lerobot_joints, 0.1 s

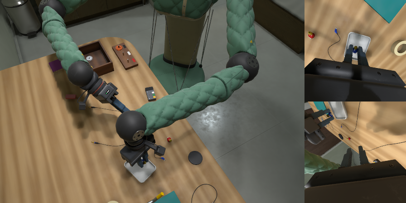R joints 72 33 -73 89 -75 56 -117, 875 19 883, 5 76 -65, -29 -61 -74, 22. L joints 73 19 -63 62 -125 101 -75, 1017 150 836, 8 17 -98, 93 -36 2, 15. Torso joints 563. Camera 1261 277 1592, -54 -20 -82, -36 93 0
{"right_j1.pos": 72.2, "right_j2.pos": 33.4, "right_j3.pos": -72.9, "right_j4.pos": 89.0, "right_j5.pos": -74.7, "right_j6.pos": 55.9, "right_j7.pos": -117.3, "right_grip.pos": 20, "left_j1.pos": 73.2, "left_j2.pos": 19.2, "left_j3.pos": -63.5, "left_j4.pos": 62.4, "left_j5.pos": -125.1, "left_j6.pos": 101.5, "left_j7.pos": -75.5, "left_grip.pos": 14, "t1.pos": 563.5}

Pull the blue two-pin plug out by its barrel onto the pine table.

{"right_j1.pos": 72.2, "right_j2.pos": 33.4, "right_j3.pos": -72.9, "right_j4.pos": 89.0, "right_j5.pos": -74.6, "right_j6.pos": 56.1, "right_j7.pos": -117.3, "right_grip.pos": 20, "left_j1.pos": 73.1, "left_j2.pos": 17.5, "left_j3.pos": -65.1, "left_j4.pos": 59.5, "left_j5.pos": -126.2, "left_j6.pos": 100.6, "left_j7.pos": -75.9, "left_grip.pos": 10, "t1.pos": 563.4}
